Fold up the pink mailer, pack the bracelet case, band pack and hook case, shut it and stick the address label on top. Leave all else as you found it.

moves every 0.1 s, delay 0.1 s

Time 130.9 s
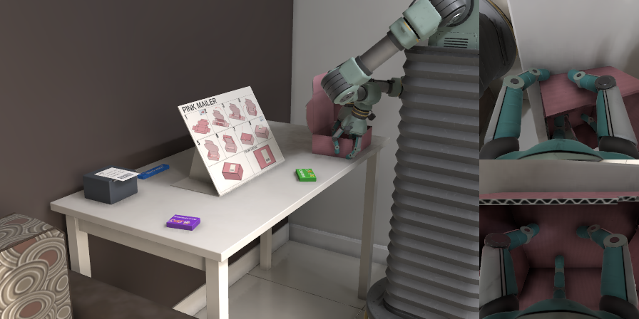C518 R605650783499600500413500451067t500457646i533521646m464522646e675591782 L594649744473595515404473497044t500524647i522488647m465480647e574575678

Ri517504502m493504502 Li495503500m501500500
Ri518505502m492504502 Li494503500
Ri517505502m491504502 Li493503499
Rt500500501i516505502 Li492503499
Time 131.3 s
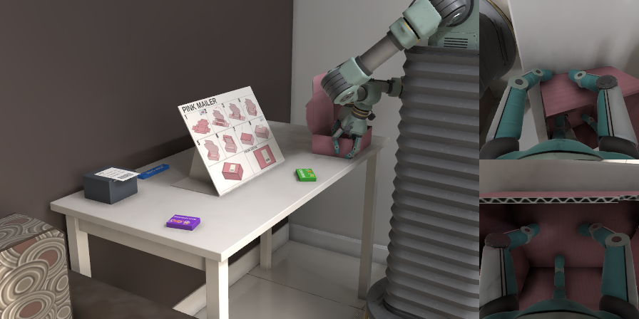C518 R605650783499600500413500450070t500457647i537521646m464522646e675591782 L594649744473595515404473497043t500526647i519490648m465480647e574575678

Rm490504502 Li492503499
Rm490505501 Li491503499
Rm490504501 Li491503498
Rt500499500i508503502 Li490503498
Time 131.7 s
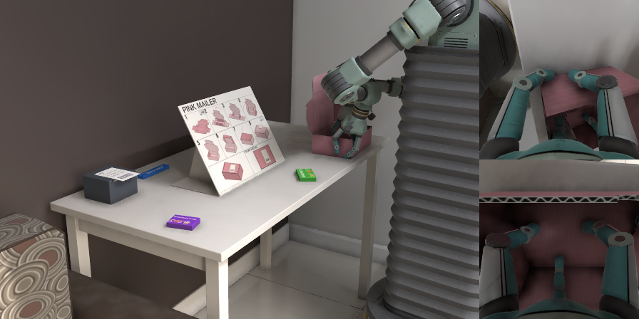C518 R605650783499600500413499450076t500456647i544523647m461523647e675591782 L594649744473595515404473497040t500526647i517493649m465480647e574575678

Ri507502502 Li489503498
Ri505502502
Ri503502502m495502501 Li488503497m501500500
Ri501502501m497502500 Lt500490496i481507489m513507496
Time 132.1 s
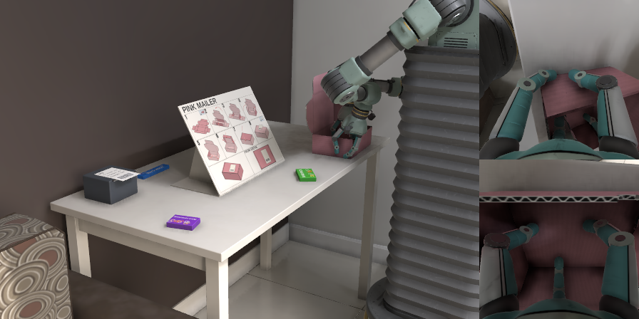C518 R604650783499600499413499450080t500456647i546523647m458524647e675591782 L594649744473595515404473497039t500526647i514496650m464480647e574575678

Ri500502501 Lt500480491i469514478m527515490
Ri498501501m499501500 Lt500473486i462517467m536520482
Ri496501502m500500501 Lt500481489i468511473m529516485
Ri495501502 Lt500481490i469508477m529517485
